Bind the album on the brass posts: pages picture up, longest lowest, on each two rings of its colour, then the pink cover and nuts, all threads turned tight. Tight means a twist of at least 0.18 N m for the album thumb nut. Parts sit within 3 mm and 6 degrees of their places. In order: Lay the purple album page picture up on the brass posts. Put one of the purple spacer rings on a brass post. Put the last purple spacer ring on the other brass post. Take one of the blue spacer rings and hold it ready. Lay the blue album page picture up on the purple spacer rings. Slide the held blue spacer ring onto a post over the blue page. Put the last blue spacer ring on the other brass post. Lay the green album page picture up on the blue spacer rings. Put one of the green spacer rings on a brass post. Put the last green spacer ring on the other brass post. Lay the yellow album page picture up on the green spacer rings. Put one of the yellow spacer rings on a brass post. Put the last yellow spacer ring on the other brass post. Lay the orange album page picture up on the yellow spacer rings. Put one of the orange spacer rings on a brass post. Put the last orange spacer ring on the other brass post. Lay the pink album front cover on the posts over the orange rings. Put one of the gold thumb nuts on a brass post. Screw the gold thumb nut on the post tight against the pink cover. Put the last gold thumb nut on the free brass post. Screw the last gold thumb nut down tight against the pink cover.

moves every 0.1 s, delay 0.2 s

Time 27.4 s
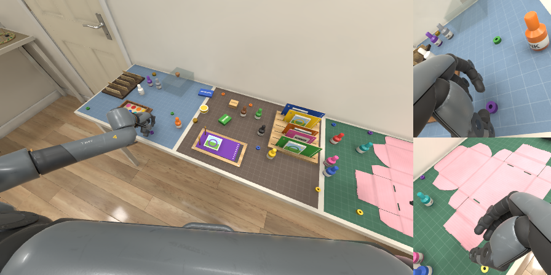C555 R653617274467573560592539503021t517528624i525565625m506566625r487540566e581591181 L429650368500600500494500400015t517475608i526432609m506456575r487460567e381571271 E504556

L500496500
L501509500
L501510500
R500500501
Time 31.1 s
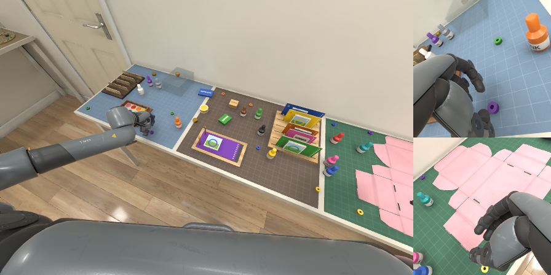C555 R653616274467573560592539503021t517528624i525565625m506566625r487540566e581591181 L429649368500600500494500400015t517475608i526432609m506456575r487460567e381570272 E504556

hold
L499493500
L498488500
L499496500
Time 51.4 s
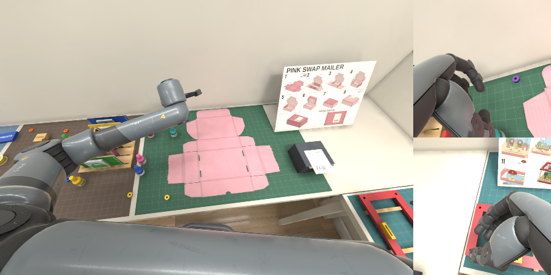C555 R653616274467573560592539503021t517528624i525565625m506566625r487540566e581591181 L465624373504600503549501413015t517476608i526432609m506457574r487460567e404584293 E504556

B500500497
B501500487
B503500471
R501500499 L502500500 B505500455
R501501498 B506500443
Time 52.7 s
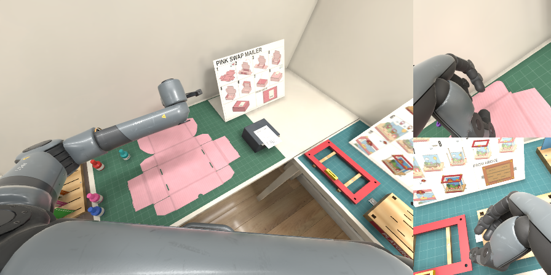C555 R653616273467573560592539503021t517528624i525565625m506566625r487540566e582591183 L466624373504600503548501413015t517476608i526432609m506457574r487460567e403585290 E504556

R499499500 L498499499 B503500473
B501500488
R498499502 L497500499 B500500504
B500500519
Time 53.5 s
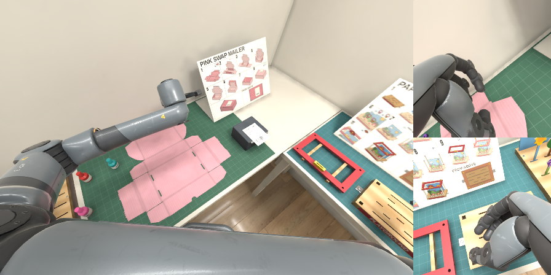C555 R652616274467573560592539503021t517528624i525565625m506566625r487540566e581591181 L465624373504600503549501413015t517476608i526432609m506457574r487460567e404584293 E504556

B500500572
R500500500 B500500574
B500500574
B500500570
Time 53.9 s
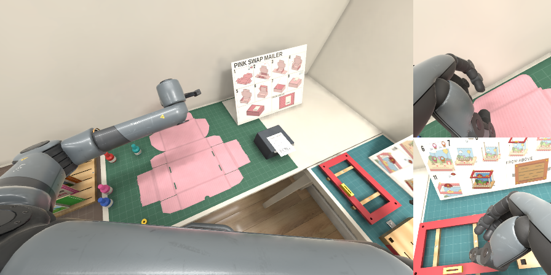C555 R652616274467573560592539503021t517528624i525565625m506566625r487540566e582591181 L465624373504600503549501413015t517476608i526432609m506457574r487460567e404584292 E504556

B500500562
B500500551
R500500499 B500500538
R501500498 L501500500 B500500524
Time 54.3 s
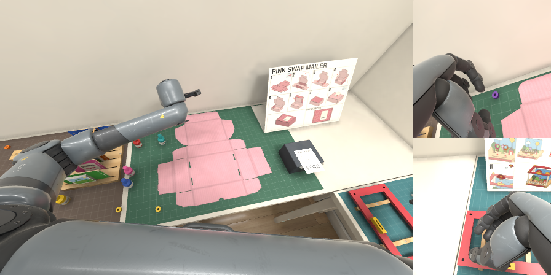C555 R653616274467573560592539503021t517528624i525565625m506566625r487540566e581591180 L465624373504600503548500413015t517476608i526432609m506457574r487460567e405584294 E504556

L502500500
R501500498
hold
hold
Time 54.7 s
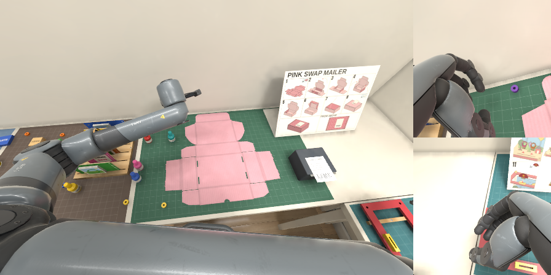C555 R653616274467573560592539503021t517528624i525565625m506566625r487540566e582591181 L465624373504600503548501413015t517476608i526432609m506457574r487460567e404584292 E504556

L500500500
hold
hold
L500505504500495500500
L501511508500489499500
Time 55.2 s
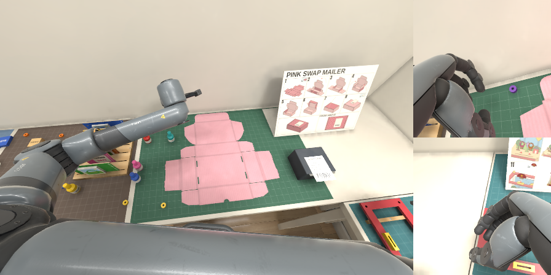C555 R653616274467573560592539503021t517528624i525565625m506566625r487540566e582591181 L465624373504600503549501413015t517476608i526432609m506457574r487460567e404584293 E504556

L501518514500482499500
L501524519501476499500
L501527522501472499500
L502528522501471499500
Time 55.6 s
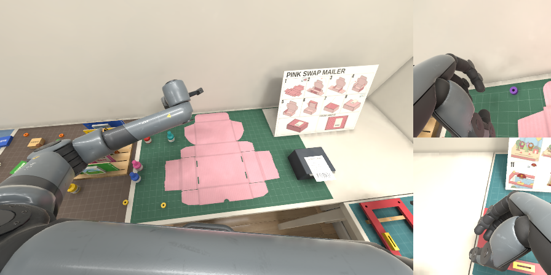C555 R653616274467573560592539503021t517528624i525565625m506566625r487540566e582591181 L465629376505600503561500421015t517476608i526432609m506457574r487460567e410587295 E504556

L502528521501472499500e542503515
L501528519501475499500e540499514
L501526514501483499500e531499508
L501522507501491499500
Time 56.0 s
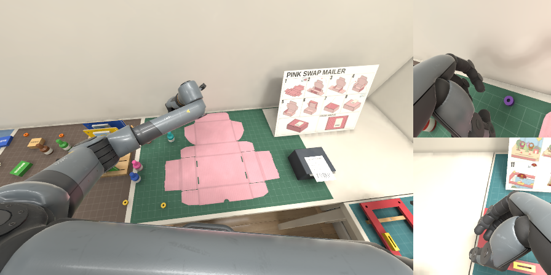C555 R653616274467573560592539503021t517528624i525565625m506566625r487540566e581591181 L466639384505600505586499449015t517476608i526432609m506457574r487460567e427591301 E504556

L500512503
hold
hold
hold
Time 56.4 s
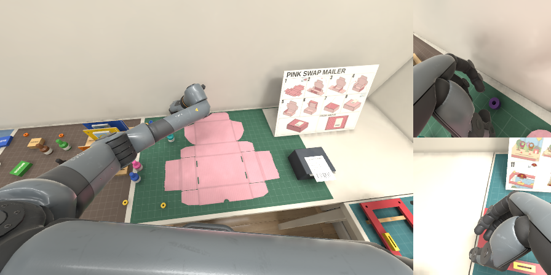C555 R653616274467573560592539503021t517528624i525565625m506566625r487540566e581591181 L466650389505600507595498469015t517476608i526432609m506457574r487460567e437591303 E504556

L499508502
L499515504
L500517503
L500515502
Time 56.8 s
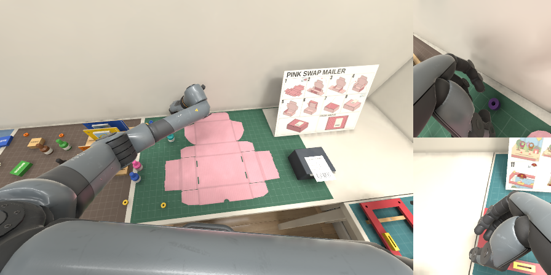C555 R653616274467573560592539503021t517528624i525565625m506566625r487540566e581591181 L466651390505600507595498469015t517476608i526432609m506457574r487460567e437591303 E504556

L500512501
L500509501
L500505501
hold
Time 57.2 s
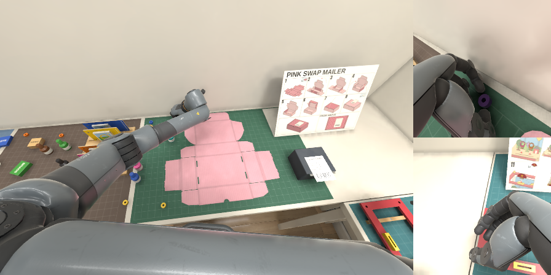C555 R653616274467573560592539503021t517528624i525565625m506566625r487540566e581591181 L466658391505600507595498468015t517476608i526432609m506457574r487460567e441591303 E504556

hold
Lt500497501i500502501
Lt500495501i500504501
Lt500495500
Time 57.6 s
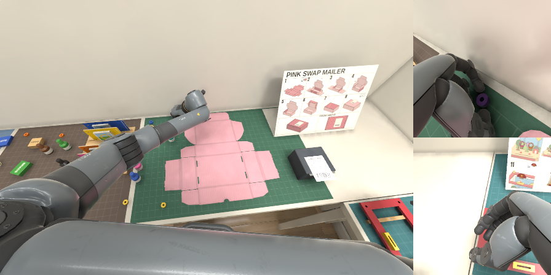C555 R653616274467573560592539503021t517528624i525565625m506566625r487540566e581591182 L466658391505600508595498468015t517476607i526432608m506457574r487460567e442591304 E504556

Li499505500
Li499505500
Lt500498500
Lt500498500i499504500
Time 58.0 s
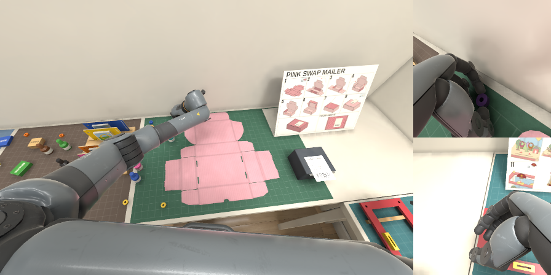C555 R653616274467573560592539503021t517528624i525565625m506566625r487540566e581591181 L466658392505600508595498468009t517472607i526436609m506457574r487460567e442591304 E504556

Lt500501500i500500501
Lt501499499i500502499m500500499r500500499
Lt501498499i500502499m500500497r500500497
Lt501496499i500503499
Lt500497500m500500497r500500497
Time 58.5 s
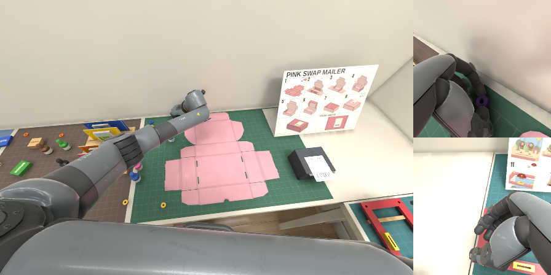C555 R653616274467573560592539503021t517528624i525565625m506566625r487540566e581591181 L466658392505600508595498468007t517471607i525439608m506457574r487460566e442591304 E504556

Lm500500497r500500497
hold
Li500504499m500500497r500500497
L500502499
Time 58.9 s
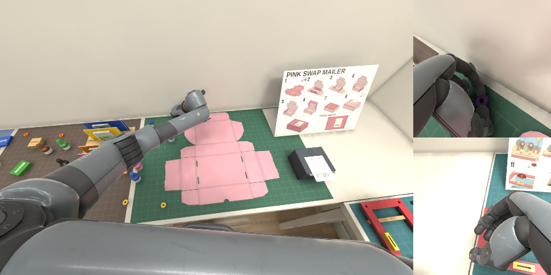C555 R653616274467573560592539503021t517528624i525565625m506566625r487540566e581591181 L466658392505600508595498468006t518470607i525440608m506457570r487459562e442591304 E504556

L500498498m500500497r500499498
L500491498
L499479498
L497468497i500503499m500499499r500499499
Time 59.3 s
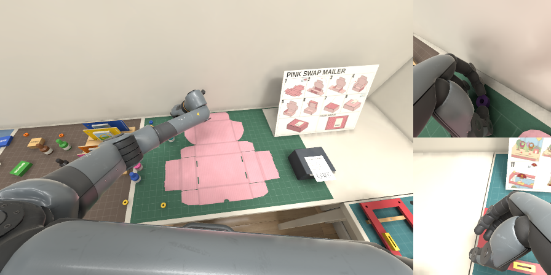C555 R653616274467573560592539503021t517528624i525565625m506566625r487540566e581591181 L466658391505600507595498468006t517471607i525440608m506456566r487459559e441591303 E504556

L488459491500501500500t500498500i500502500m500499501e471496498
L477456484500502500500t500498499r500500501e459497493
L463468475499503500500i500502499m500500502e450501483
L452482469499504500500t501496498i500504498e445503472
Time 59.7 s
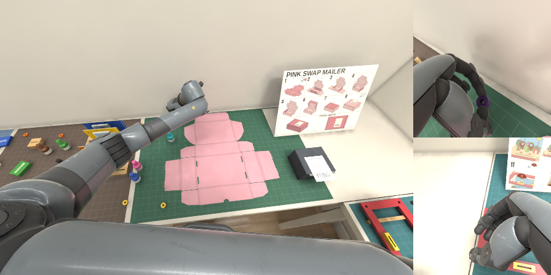C555 R653616274467573560592539503021t517528624i525565625m506566625r487540566e581591181 L463643388505600508595498467006t517471608i525440609m506456566r487458558e433591303 E504556

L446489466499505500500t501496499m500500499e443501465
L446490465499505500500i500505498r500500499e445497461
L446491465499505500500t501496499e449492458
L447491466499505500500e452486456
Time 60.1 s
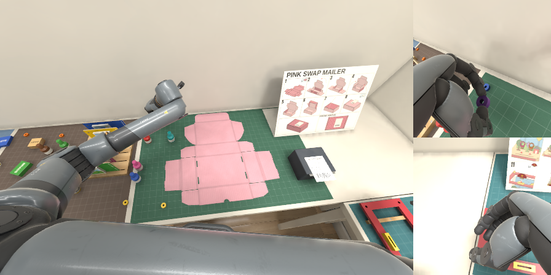C555 R653616274467573560592539503021t517528624i525565625m506566625r487540566e582591181 L443634375505600508592498461006t517470607i525440609m506456567r487458560e411591292 E504556

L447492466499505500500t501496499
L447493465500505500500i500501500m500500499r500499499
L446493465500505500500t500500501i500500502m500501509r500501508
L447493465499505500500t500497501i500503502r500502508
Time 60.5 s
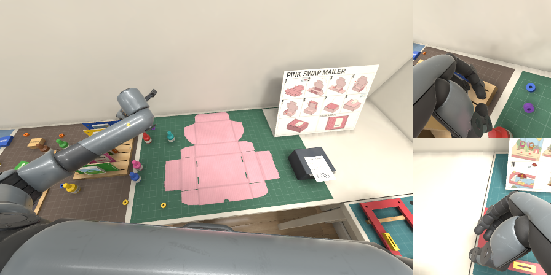C555 R653616274467573560592539503021t517528624i525565625m506566625r487540566e581591181 L420631360506600507589498454000t518466606i525445607m506456566r487458559e390586273 E504556

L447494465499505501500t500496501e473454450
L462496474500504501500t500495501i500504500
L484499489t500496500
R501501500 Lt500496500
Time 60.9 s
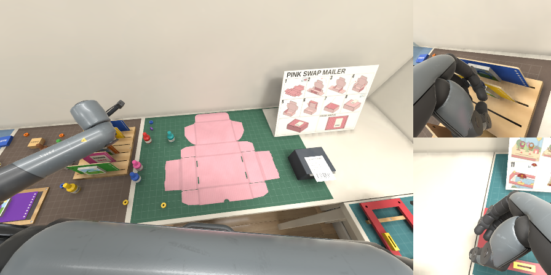C555 R653616274467573560592539503021t517528624i525565625m506566625r487540566e582591181 L397628346506600507585499448000t518463607i524448609m506457575r487460566e376570250 E504556

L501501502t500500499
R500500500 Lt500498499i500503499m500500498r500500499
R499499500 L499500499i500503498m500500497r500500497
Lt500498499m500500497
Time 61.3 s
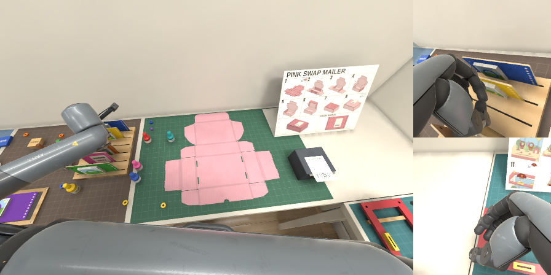C555 R653616273467573560592539503021t517528624i525565625m506566625r487540566e581591181 L395628344506600507585498447000t517461608i524449609m506457575r487460566e374566246 E504556

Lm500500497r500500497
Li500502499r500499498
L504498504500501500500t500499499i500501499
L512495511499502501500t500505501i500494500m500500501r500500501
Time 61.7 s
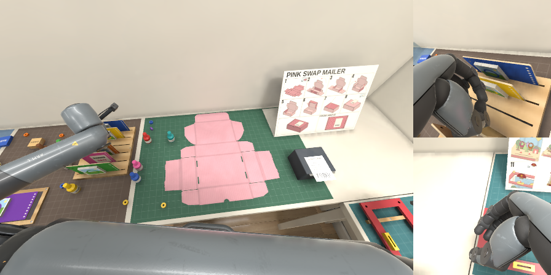C555 R653616274467573560592539503021t517528624i525565625m506566625r487540566e581591181 L395628344506600507585499447000t517461607i524450608m506457571r487460563e374566246 E504556

L522494519498504502500t500512501i501486501m500500504r500501504
L534496528498507502500t500514502i501484501m500500505r500501504
L543505532498509502500r500500503
L546517529498508503500t500505499
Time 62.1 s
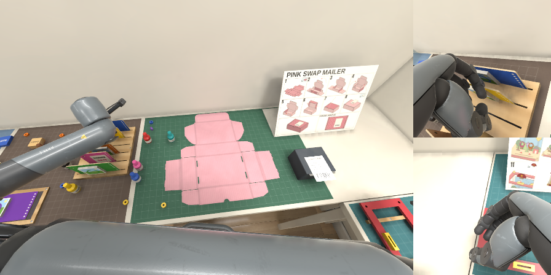C555 R653616274467573560592539503021t517528624i525565625m506566625r487540566e582591181 L400626349505600505583499445000t517466608i525443609m506457572r487460564e375569252 E504556

L544528522498507503500
L540536516499507502500
L532537511499505501500e521520518
L519532506500503500500e514513510
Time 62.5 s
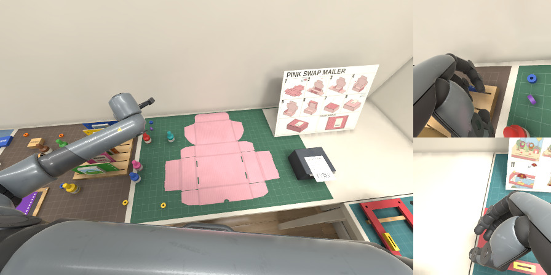C555 R653616274467573560592539503021t517528624i525565625m506566625r487540566e581591181 L421634361501600500575500434014t517476608i526432609m506457575r487460567e385581268 E504556

L507522502
L501511500
hold
L500500499500500500500
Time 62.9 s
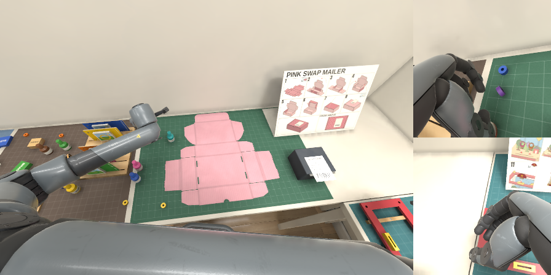C555 R653616274467573560592539503021t517528624i525565625m506566625r487540566e581591181 L428646364500600500573500431015t517476607i526432609m506457575r487460567e391588274 E504556

hold
L500504500
L500512501
L500519500
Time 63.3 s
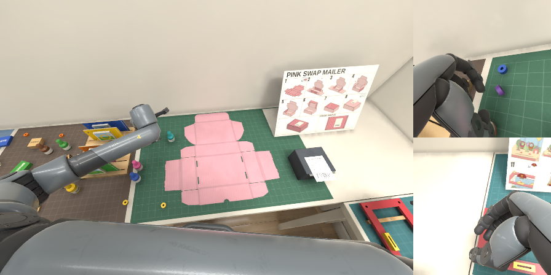C555 R653616274467573560592539503021t517528624i525565625m506566625r487540566e581591181 L428647364500600500573500431015t517476607i526432609m506457575r487460567e392588274 E504556

L501520500
L502514502
L504506505
L505500506
